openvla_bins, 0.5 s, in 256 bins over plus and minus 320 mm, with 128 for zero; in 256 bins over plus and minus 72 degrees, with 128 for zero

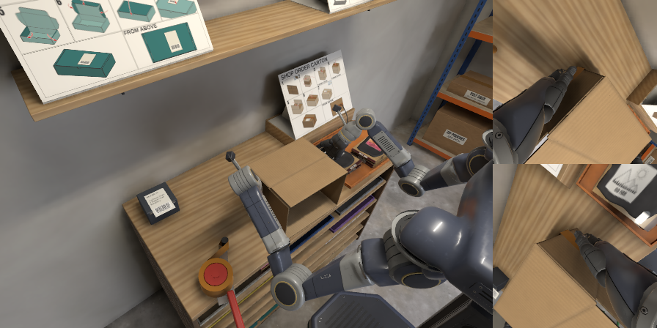R 253 -20 1112, -83 56 -6, 14 30 94, 30, tips 55 104 74, 27 143 97, 4 153 102, -18 145 98, -40 123 85. L 73 60 1022, 69 -20 69, 48 -59 -65, 30, tips 58 -103 74, 27 -143 97, 4 -153 102, -18 -146 96, -40 -122 85. Base. Camera 932, 0 -71 -70

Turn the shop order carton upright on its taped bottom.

134 141 125 176 104 152 78 128 128 128 128 128 128 128 128 128 128 128 128 128 128 128 136 140 127 177 104 152 80 128 128 128 128 128 128 128 128 128 128 129 129 128 128 128 128 128 128
